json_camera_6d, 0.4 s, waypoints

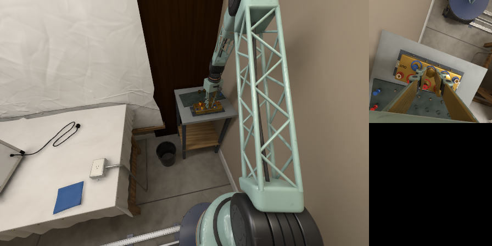R 211 -158 1139, 0 64 77, -91 31 -26, 28. Camera 859, 0 -64 -77
{"arm": {"position": [0.211, -0.158, 1.139], "rotation": [0.405, 0.703, -0.585, -0.914, 0.312, -0.259], "gripper": 0.028}}

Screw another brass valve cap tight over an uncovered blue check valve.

{"arm": {"position": [0.211, -0.157, 1.139], "rotation": [-0.226, 0.749, -0.623, -0.974, -0.172, 0.146], "gripper": 0.019}}
